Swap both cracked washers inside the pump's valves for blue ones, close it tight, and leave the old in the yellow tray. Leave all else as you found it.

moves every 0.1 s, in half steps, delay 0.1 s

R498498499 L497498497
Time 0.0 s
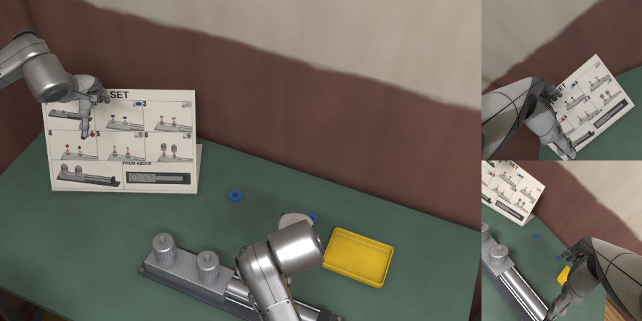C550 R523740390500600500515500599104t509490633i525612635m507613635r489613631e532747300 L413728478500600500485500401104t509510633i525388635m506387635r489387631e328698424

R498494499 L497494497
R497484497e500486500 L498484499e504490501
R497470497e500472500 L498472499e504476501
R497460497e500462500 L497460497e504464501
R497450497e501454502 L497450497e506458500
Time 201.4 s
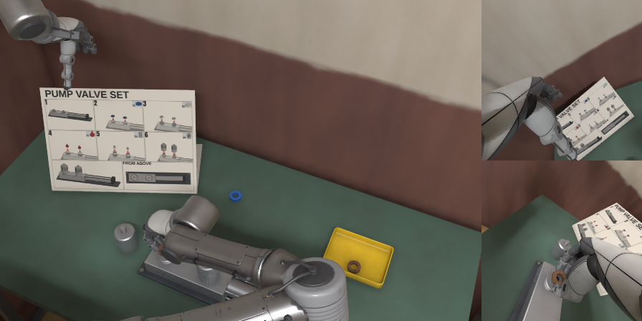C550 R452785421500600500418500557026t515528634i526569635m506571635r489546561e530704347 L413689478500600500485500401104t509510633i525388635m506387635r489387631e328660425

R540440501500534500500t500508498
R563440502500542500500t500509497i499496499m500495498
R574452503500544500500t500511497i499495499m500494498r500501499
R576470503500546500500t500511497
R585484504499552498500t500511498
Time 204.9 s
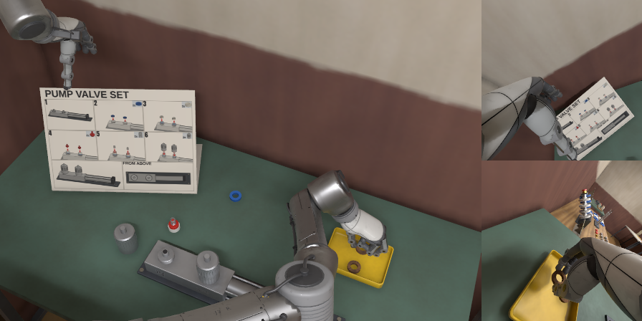C550 R577797428500600500593500464026t515528634i525570635m507571635r489546561e527719354 L413689478500600500485500401104t509510633i525388635m506387635r489387631e328660424

R497506503t499507498
R495514506t499507499
R497522503t499507499
R498526501t499508499
R497522497t499508499
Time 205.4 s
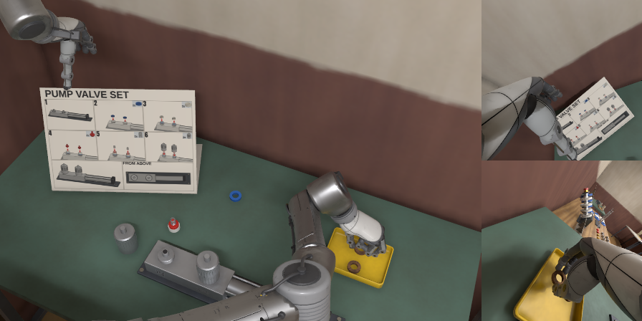C550 R577800429500600500593500464026t515528634i526570635m507571635r488546561e526721356 L413689478500600500485500401104t509510633i525388635m506387635r489387631e328660424

R497512497t499508498
Rt499508498
R498498499t499508498
Rt499507498
Rt499507498
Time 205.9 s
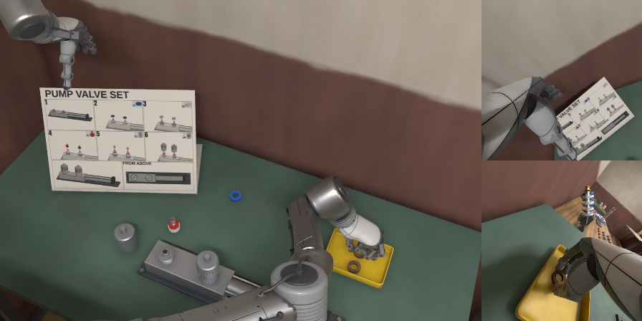C550 R577804429500600500593500464026t515528634i526570635m507571635r488546561e525724357 L413689478500600500485500401104t509510633i525388635m506387635r489387631e328660424

Rt499506499i499498500m500496499
Rt500502500i500499500m500499500
R497496497500502500500t500500501i500501500m500501500
Rt500499500
Ri500501500m500501500
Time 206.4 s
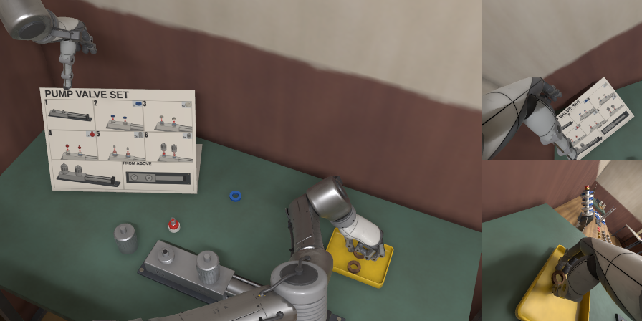C550 R577804429500600500593500463028t515527635i526571635m507572636r488546561e525724357 L413689478500600500485500401104t509510633i525388635m506387635r489387631e328660424

R498498499500498500500t500499500i500501500m500501500
Rt500497500i500503500m500503500
Rt499493500i500508500m500508500r500499502
R497496497t498489500i500510500m500509500r500499505
R498486499t498490499r501499506
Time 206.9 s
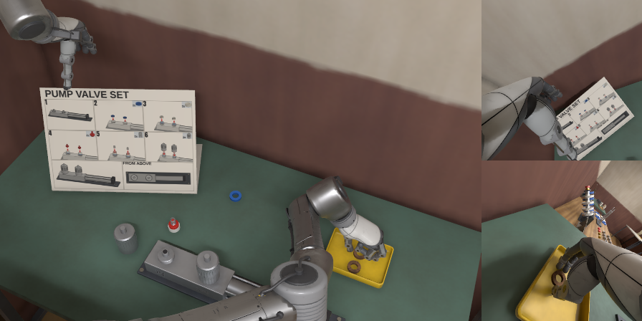C550 R577804429500600500593500464038t514523634i526576635m507578635r489545562e525724357 L413689478500600500485500401104t509510633i525388635m506387635r489387631e328660424

R498474499t499496500r501499506
R497460497t500502500r500499505
R497452497r500499504e503474503
R497458497
R498468499
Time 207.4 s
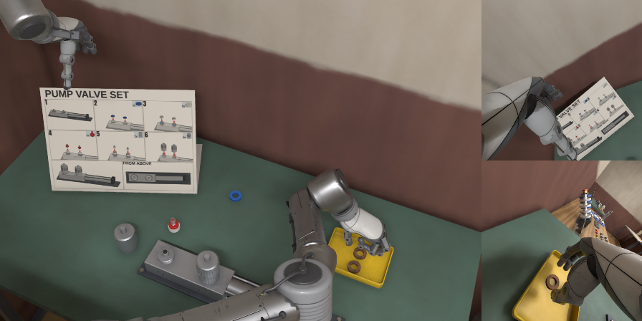C550 R577796429500600500593500464048t513518634i526582635m507583636r489544571e526719356 L413689478500600500485500401104t509510633i525388635m506387635r489387631e328660424

R498484499
hold
hold
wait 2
Rt500498500i499504501m500496498
Rt498490501i496513502m499482488
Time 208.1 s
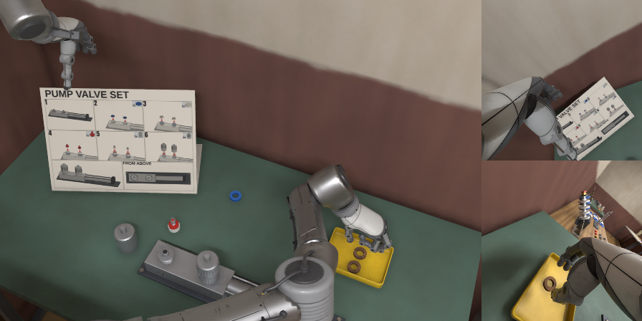C550 R577793429500600500593500464047t513519634i526582635m507583635r489543571e527717355 L413689478500600500485500401104t509510633i525388635m506387635r489387631e328660425

Rt497479501i495521501m499467468
Rt496475499i494524498m500470458
Rt497481498i494517497m501486463
Rm501499479
Rm500499490
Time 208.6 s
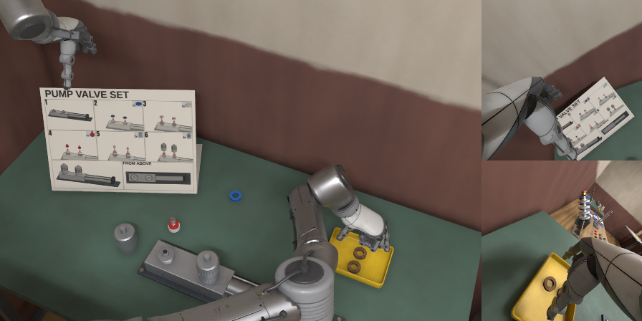C550 R577793429500600500593500464072t509491633i518612635m506548588r489543571e527717355 L413689478500600500485500401104t509510633i525388635m506387635r489387631e328660425

Ri499500500m500499495
Rt500503501i499498501
R487496504502494499500t501507501i499495501
R472496512502484499500t502510501i500493501
R455496524500468500500t502511500i500491500
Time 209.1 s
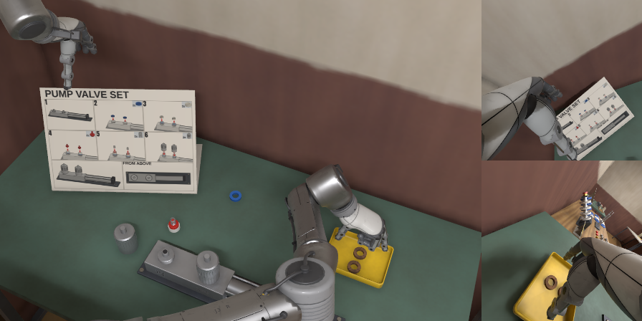C550 R575793430500600500594500467066t509495634i516608635m506547580r489543571e527716355 L413689478500600500485500401104t509510633i525388635m506387635r489387631e328660425

R439496533500454500500t501509500i500490500
R428496538500442500500t502509497i500490499
R423496542500432500500t502510494i500490496
R423496542501426502500t502510491i500490493e506488486
R426496540501424502500t502510491i500490490e505488488
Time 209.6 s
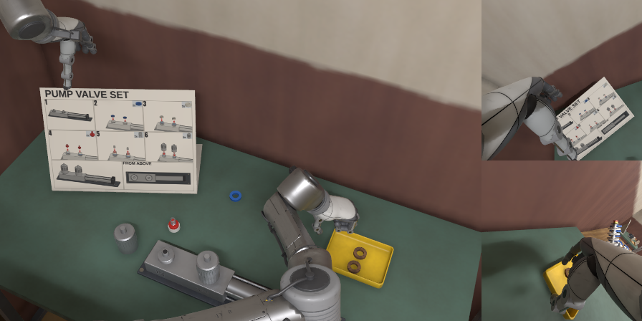C550 R558793441501600499598500518041t513512630i516591633m506547580r489543571e529714350 L413689478500600500485500401104t509510633i525388635m506387635r489387631e328660425

R432494537502424501500t501504495i500496495e505490488
R432496537502424501500t500502497i500496496
R434496536502426501500t500501499i500497498
R435494536502426501500
R435494536502424501500t500500502i501500500
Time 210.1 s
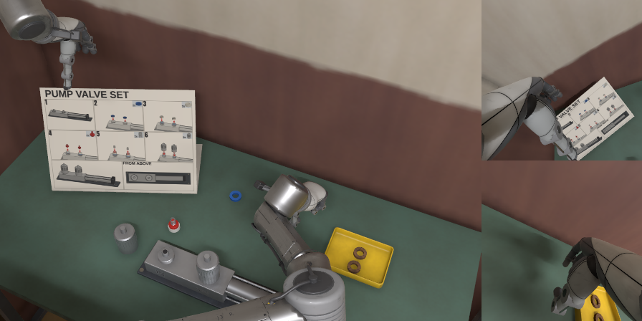C550 R540793451501600499562500578030t514518622i516582624m506547580r489543571e530711347 L413689478500600500485500401104t509510633i525388635m506387635r489387631e328660424

R435496536502424501500t500502501i501496499m500500499r500500499
R435496536501424502500t500500499i500500499m500499500r500500501
R435494536501426502500t500501499i500498499m500499500r499500500
R435494536502428501500t500500499i499502501m500500501r500500501
R436494538502428501500i500501501
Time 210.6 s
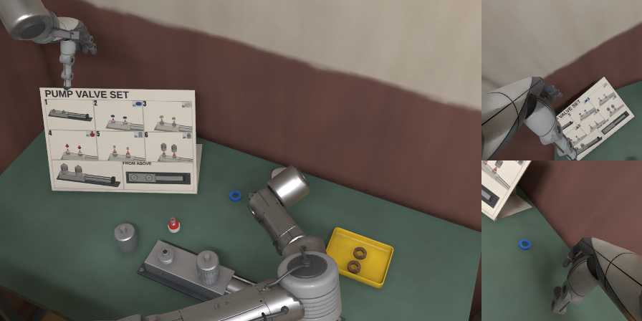C550 R523793462500600500495500600027t515519623i517580623m506546580r489543571e528708353 L413689478500600500485500401104t509510633i525388635m506387635r489387631e328660424

R432492539501428502500
R425492541501426502500
R422496540501430502500m500500499
R426500539501438502500
R444516529500450500500
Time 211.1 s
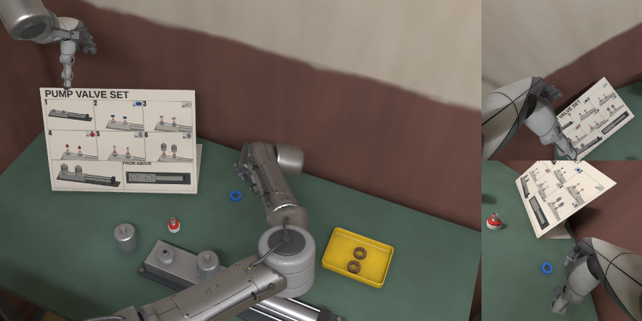C550 R504792474499600501434498575028t515520622i517581624m506547580r489543572e520714370 L413689478500600500485500401104t509510633i525388635m506387635r489387631e328660424

R463532517500460500500
R479536508500474500500e451532552
R490530501500488500500
R497514497
hold
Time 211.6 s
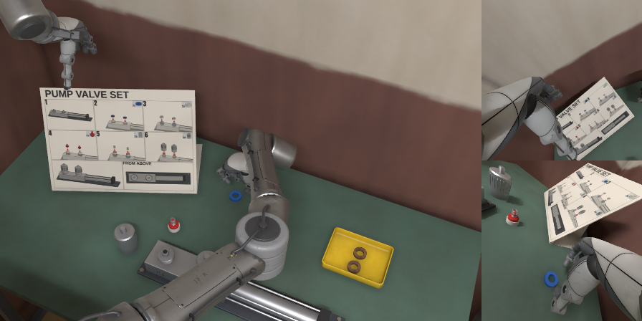C550 R497800478498600501416498555028t515520622i517581624m506547580r489543572e509723383 L413689478500600500485500401104t509510633i525388635m506387635r489387631e328660424

R499496496499500498500
hold
hold
R493510496
R489524493
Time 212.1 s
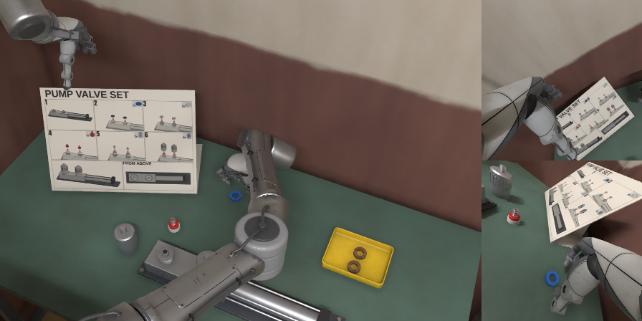C550 R497801478499600501416498555028t515520622i517581624m506547580r489543572e508724384 L413689478500600500485500401104t509510633i525388635m506387635r489387631e328660424

R489530493
R492528494
R494520495
R497510497
hold
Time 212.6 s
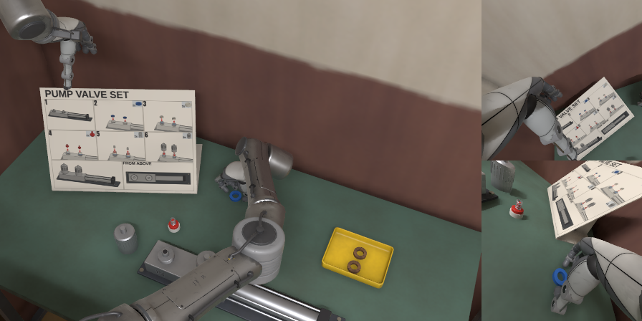C550 R495808477498600501416498555028t515520622i517581624m506547580r489543572e507728384 L413689478500600500485500401104t509510633i525388635m506387635r489387631e328660424

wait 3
Rt500501500
Ri499501499
hold
Ri499501500
R497500497t500501501i500499501
Rt501504501i501496501
Ri501495500
Rt501504500i501495500
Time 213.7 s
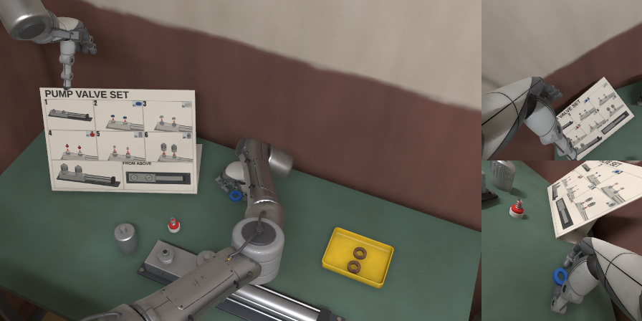C550 R496808477499600501416498555025t515522622i517580624m506547580r489543572e507728384 L413689478500600500485500401104t509510633i525388635m506387635r489387631e328660424

Rt501504500i500495500
Rt501504500i500495500
Rt500504500i500495500
Rt501504500i501495500
Rt500501500i500498500
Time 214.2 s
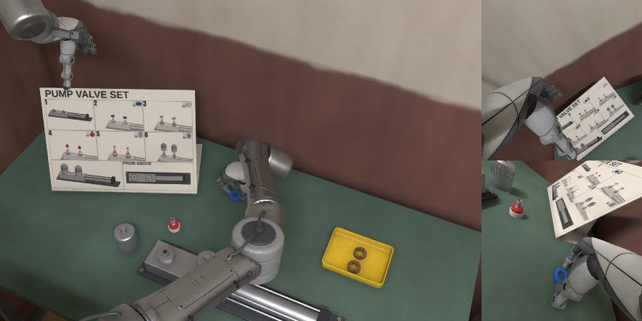C550 R495808477499600501416498555017t516526622i517573623m506547580r489543572e507729384 L413689478500600500485500401104t509510633i525388635m506387635r489387631e328660424

Rt500502499i500498499r500500499
Rt500504499i500496499m500500497r500500497
Rt500504499
Rt500504500m500500496r500500497
Rt500504500m500500497r500500497
Rm500500497r500500497
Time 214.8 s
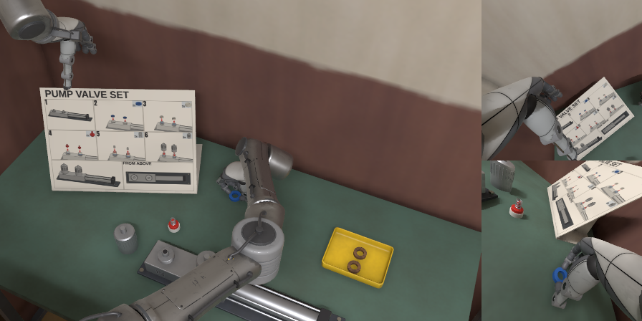C550 R495808477498600501416498555016t516527622i518572623m507547577r489543569e507729384 L413689478500600500485500401104t509510633i525388635m506387635r489387631e328660424

Ri501496499m500500497r500500497
hold
R497498497t500504499i501495499m500501497r500501498
R497492497
R499488496
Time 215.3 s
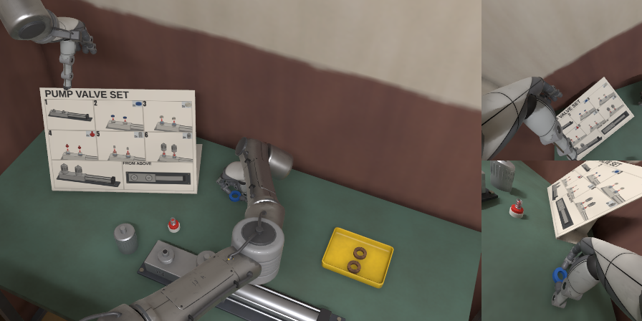C550 R495808477499600501416498555016t516528622i518572623m507547572r489544565e507729384 L413689478500600500485500401104t509510633i525388635m506387635r489387631e328660424

R499488496t500504499r500501499
hold
hold
hold
R495482497
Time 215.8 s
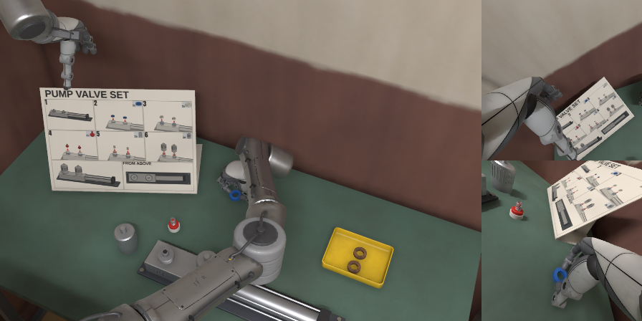C550 R496807477499600501416498555016t516528622i518572624m507548571r489545563e507728383 L413689478500600500485500401104t509510633i525388635m506387635r489387631e328660424

R494466495
R487454485
R476450469e530464474
R460454449e540458459
R449464432e543462448
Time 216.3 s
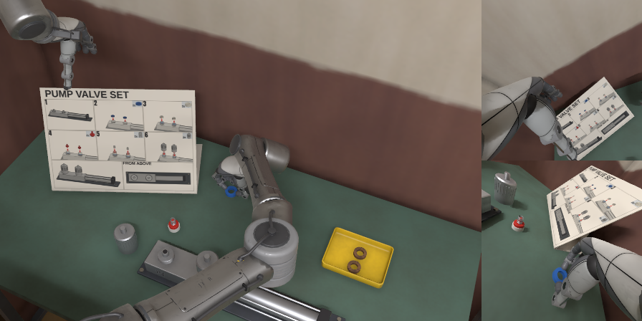C550 R492797472499600501416499555016t516528622i518572624m507548571r489545563e513721379 L413689478500600500485500401104t509510633i525388635m506387635r489387631e328660424

R439470422e540464444
R436470419499502502500e534462446
R434470417e529462450
R434470417e523466458
R434470417e518470461
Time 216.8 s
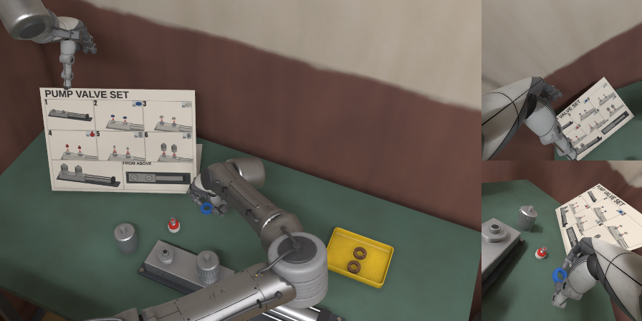C550 R475789451499600501417499556016t516528622i518572624m507548571r489545563e524709363 L413689478500600500485500401104t509510633i525388635m506387635r489387631e328660425

R436470419e516474462
R436470419e513478465
R437472421501502502500e511482467
R444478429
R451486441
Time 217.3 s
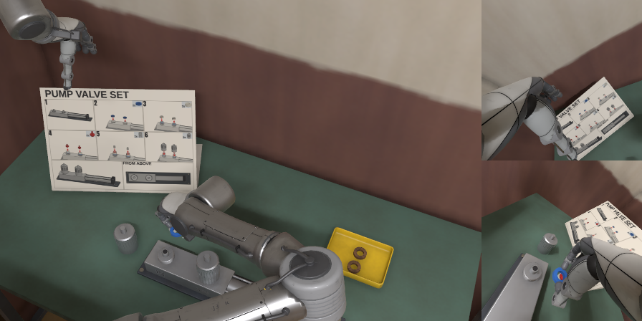C550 R458781430499600502418498557016t516528622i518572624m507548571r489545563e529701350 L413689478500600500485500401104t509510633i525388635m506387635r489387631e329660424

R464508454
R477526471
R487532485
R494526493
R497514497
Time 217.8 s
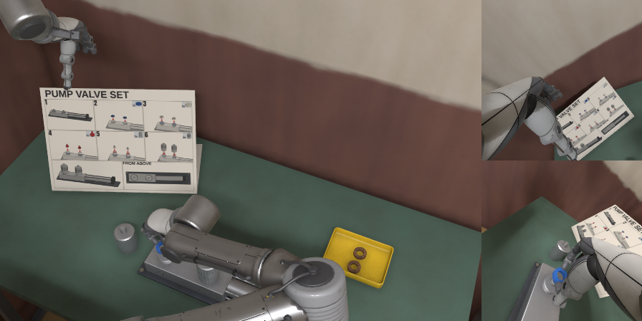C550 R452786421498600501417498556016t516528622i518572624m507548571r489545563e530704347 L413689478500600500485500401104t509510633i525388635m506387635r489387631e328660425

hold
hold
hold
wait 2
R499502498
R501508498
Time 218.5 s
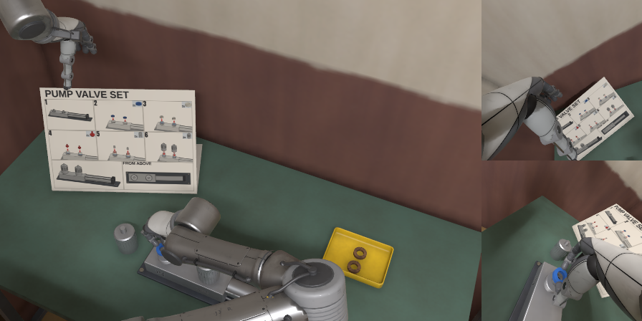C550 R452787421498600501417498556016t516528622i518572624m507548571r489545563e530706348 L413689478500600500485500401104t509510633i525388635m506387635r489387631e328660425

R501510498
R499508498
R497508497
R497508497
R498508499
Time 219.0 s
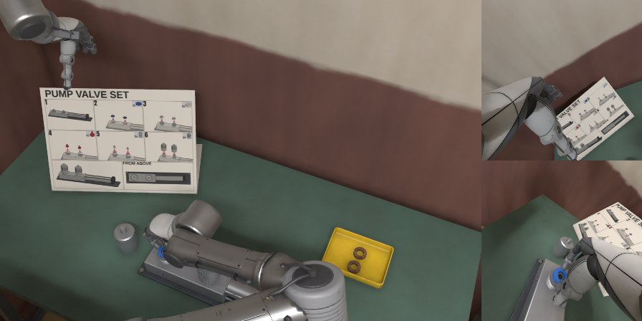C550 R452790421498600501417498556016t516527622i518572624m507548571r489545563e530707348 L413689478500600500485500401104t509510633i525388635m506387635r489387631e328660425

R498508499
hold
hold
hold
Rt500502500i500498499
Rt500500499i500499500
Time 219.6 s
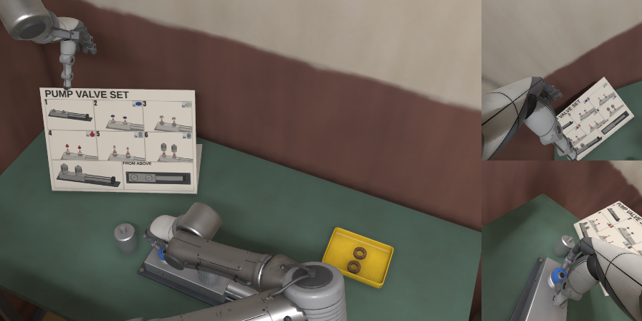C550 R452792421498600501417498556016t516527622i518572624m507548571r489545563e530708348 L413689478500600500485500401104t509510633i525388635m506387635r489387631e328660425

Rt500499500i500501500
hold
Rt500499500i500501500
Rt500499500i500502500
Rt499495500i499505500
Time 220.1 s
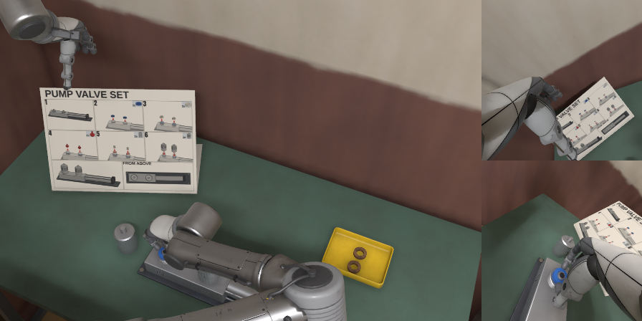C550 R452792421498600501417498556018t516526622i518573624m507548571r489545563e530708348 L413689478500600500485500401104t509510633i525388635m506387635r489387631e328660425

R498496499t499493501i499508500m500499505r500499504
R498486499t499495500m500500506r500499506
R498474499m500500506r500499506
R497460497m500500505r500499504
R497454497
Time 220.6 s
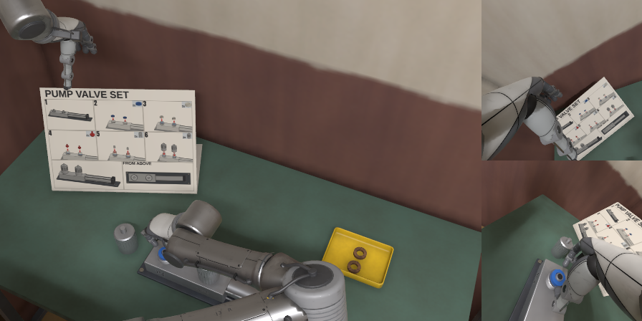C550 R452789421498600501417498556028t515519622i517581624m507548576r489544569e530706347 L413689478500600500485500401104t509510633i525388635m506387635r489387631e328660425

R498460499
R498472499m500500501r500500501
R498484499
hold
hold
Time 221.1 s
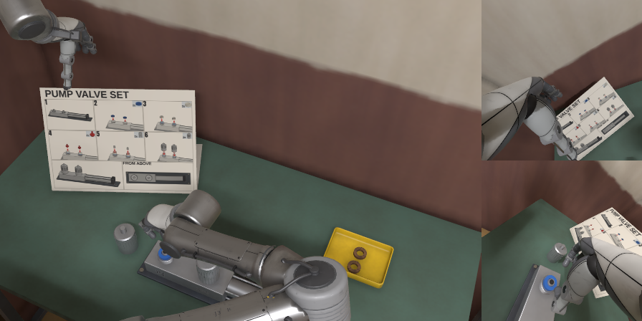C550 R452780421498600501417498556028t515519622i517581624m507547580r489543571e530701346 L413689478500600500485500401104t509510633i525388635m506387635r489387631e328660425

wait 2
Rt500500501i500502501m500500501
Rt499495506i501509507m500501512
Rt496485511i503520511m499509533
Rt495475510i507525509m499539550
Rt496478505i507516504m501564540
Ri505506501m501548519
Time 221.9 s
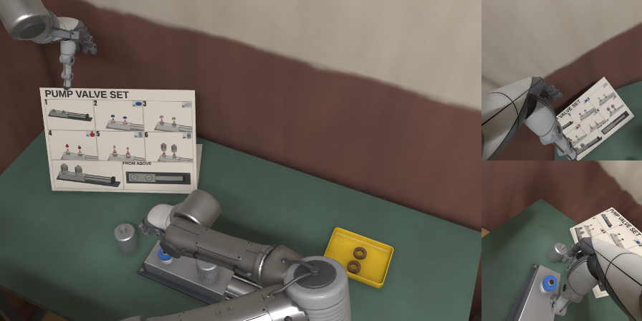C550 R452780421498600501417498556059t511505633i520603635m505557616r489543571e530701346 L413689478500600500485500401104t509510633i525388635m506387635r489387631e328660425

Rt499494499i503504500m501529503
Rm500510499
Rm500506500
R497500503t501504500i500496500m500493500
R498500515499498498500t501508501i500493500m500488500
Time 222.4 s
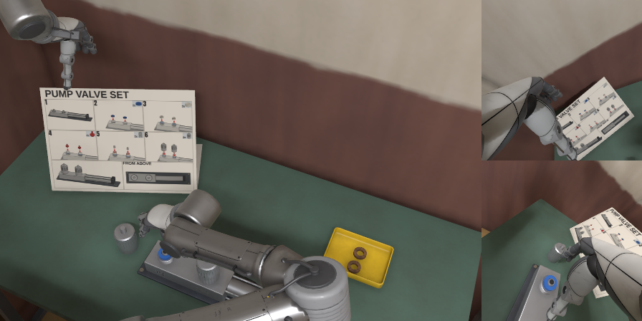C550 R452780421498600501417498556104t509490633i526611635m507612635r489543571e530701346 L413689478500600500485500401104t509510633i525388635m506387635r489387631e328660425

R499502532t502511500i500492499m500488500e491500532
R500502548499496498500t502511500i500494499m500490500
R500504563499494498500t502510500i500495499m500491500
R502506577499492498500t502510500i500493500m500490500
R502508577499492498500t501505500i500490500m500495500
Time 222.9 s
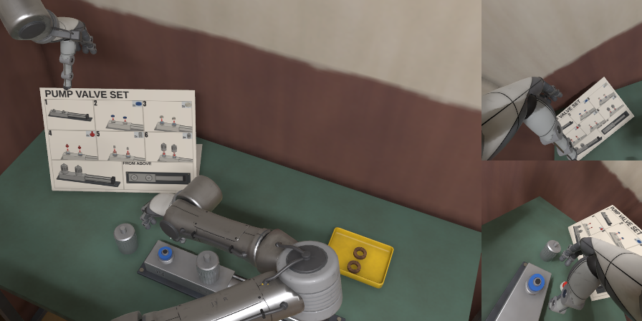C550 R453782432499600500416499553076t511505634i525600636m506595635r489543571e527702355 L413689478500600500485500401104t509510633i525388635m506387635r489387631e329660424

R501510573499492498500t501504500i500490500m500495500
R500518556502492499500t501504500i500495500
R498530536502494499500t500501500i500501500m500499500
R499534519t500505500i500498500m500497500r500500499
R499528504t500501500i500498500m500499500r500500501
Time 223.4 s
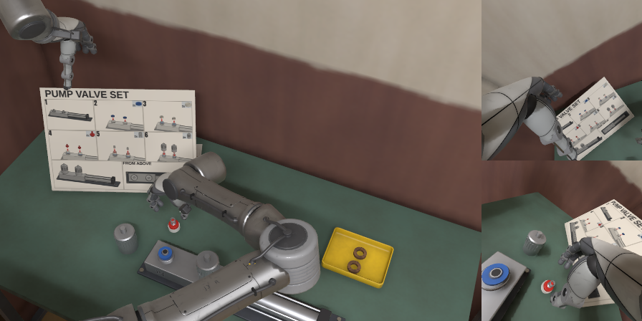C550 R454787450499600499412500547059t512513634i525589636m506588635r489543571e521708369 L413689478500600500485500401104t509510633i525388635m506387635r489387631e329660424

R498516499t500502500i500499500r500500501
R498504499i500499500
hold
Rr500500499
hold
hold
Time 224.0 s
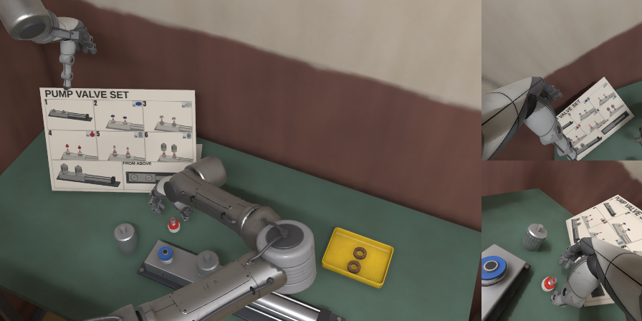C550 R454792451500600500412500547056t513515634i525587636m506587635r489543572e520711370 L413689478500600500485500401104t509510633i525388635m506387635r489387631e329660424

R496510499e491504513
R494522500
R496534499
R497544497
R497542497
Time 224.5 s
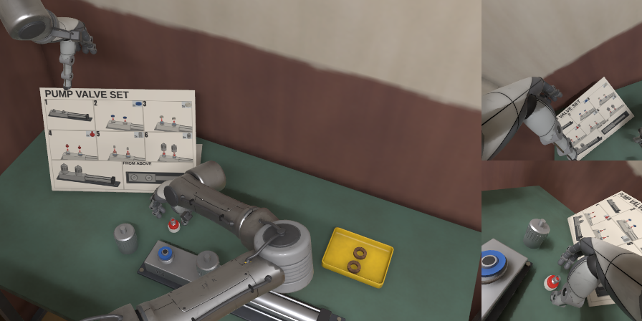C550 R453798451500600499412500547056t513515634i525587636m506587635r489543571e519713372 L413689478500600500485500401104t509510633i525388635m506387635r489387631e328660425

R498532499
R498522499
R498512499
hold
hold
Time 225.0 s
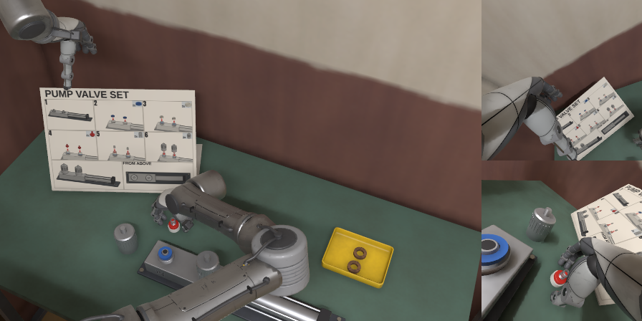C550 R453805451500600500412500547056t513515634i525587636m506587635r489543571e518718373 L413689478500600500485500401104t509510633i525388635m506387635r489387631e328660425

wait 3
Rt501503500i500497500m500497500
Rt501505500i500495500m500495500
Ri500495500
Rt501504500i500495500m500495500
Rt501504500i500495500m500495500
Ri500495500m500495500
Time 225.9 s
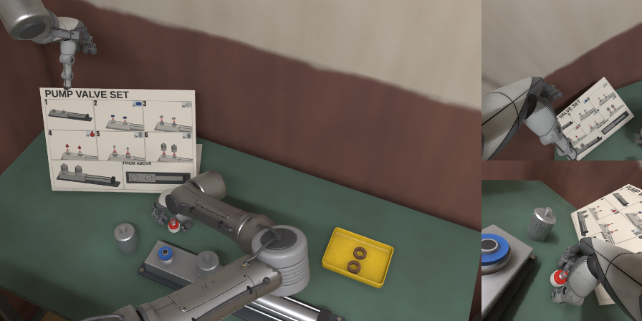C550 R453805451500600500412500547045t514520634i525581636m506581635r489543571e518718373 L413689478500600500485500401104t509510633i525388635m506387635r489387631e328660425

Rt500503500i500495500m500495500
Rt501503500i500495500m500495500
Rt501503500i500494500m500495500
Rt501504500i500494500m500495500
Ri500494500m500495500
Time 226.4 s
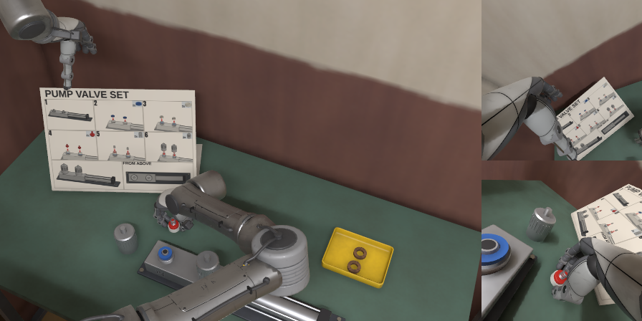C550 R453805451500600500412500547032t514525634i525573636m506573635r489543571e518718373 L413689478500600500485500401104t509510633i525388635m506387635r489387631e328660425

Rt501504500i500494500m501495500
Rt500499500i500499500m501495500
Rt500503499i500498499m500499499
Rt501510498i499495498m499497498r500500498
Rt502517496i499493497m499495497r500500497
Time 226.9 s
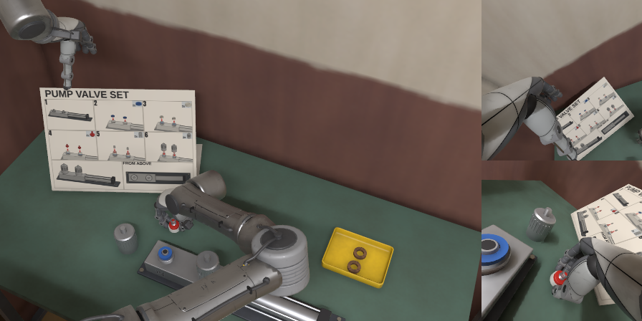C550 R453805451500600500412500547026t514525634i526568636m507568636r489543571e518718373 L413689478500600500485500401104t509510633i525388635m506387635r489387631e328660425

Rt501513497i499494498m500495498r500500497
R497498497t501512497r500500497
Rt501512498i499493499m500494498r500500497
Rt501512498r500500497
Rt501513497i499493498r500501497
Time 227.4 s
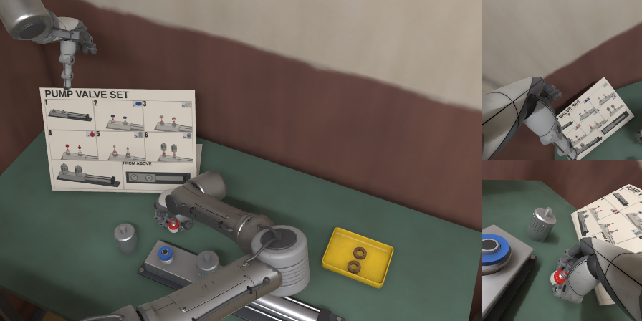C550 R453805451500600500412500547024t515528634i526567635m507568635r489543566e518718373 L413689478500600500485500401104t509510633i525388635m506387635r489387631e328660425

R498494499t501513497r500501497
R499486498t501514497r500501497
R499472496t501514497i499493498r500501497
R496458495t501514497m500493498
R495444485500502500500t501515497r500501499
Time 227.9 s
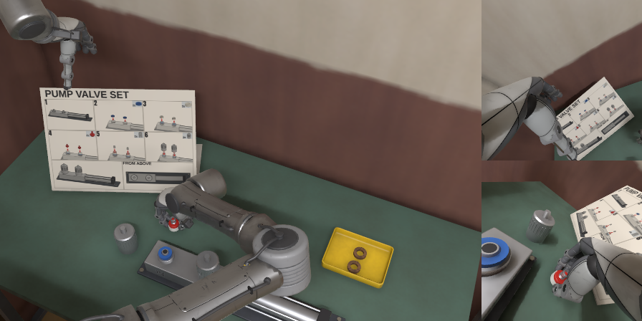C550 R454802451500600500412500547024t515528634i526567635m507568635r489545562e518717372 L413689478500600500485500401104t509510633i525388635m506387635r489387631e328660425

R497434470500504500500t501515496i498492498m500493497r500501499e515458481
R497434453500506500500t501516496m499492497e522452468
R495438441500508500500t501516495i498491497
R494446431498508501500t501516496
R494454424498506501500t501516496
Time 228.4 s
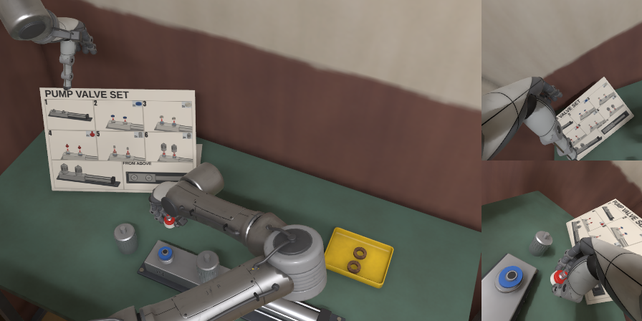C550 R453786442500600501414500551023t515528634i525567636m506568635r489546560e524705363 L413689478500600500485500401104t509510633i525388635m506387635r489387631e329661424

R495466426498506501500t501517496
R495474433t501517496
R494492445498504501500t501517496
R496514464t501517496
R496528478500502500500t501517496
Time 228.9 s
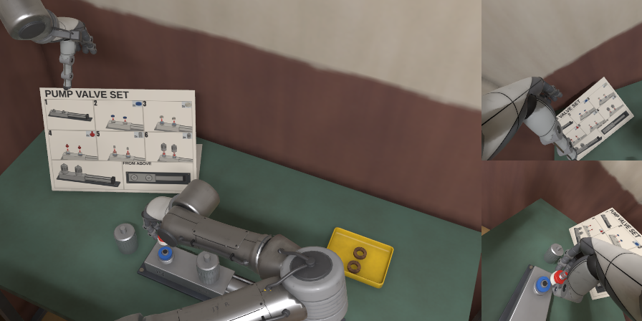C550 R452778423500600500417500556023t515528634i525567635m506568635r489546560e529699348 L413689478500600500485500401104t509510633i525388635m506387635r489387631e329661424

R495528491t501517496
R497520497t501517496
Rt501517496
Rt501517496i499492498
Rt501517496
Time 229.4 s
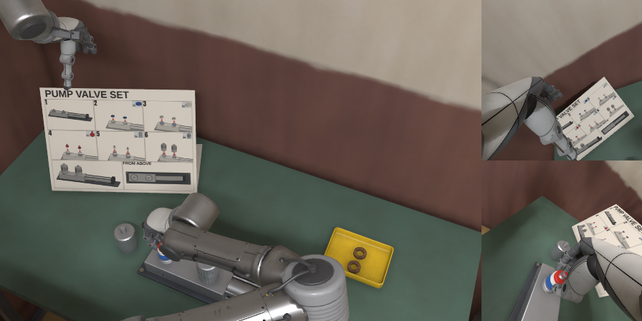C550 R452784421500600500417500556023t515528634i525567635m506568635r489546560e530703348 L413689478500600500485500401104t509510633i525388635m506387635r489387631e329661424

R497498497t501517496
Rt501516495
Rt501516495
Rt501516495
Rt501516496
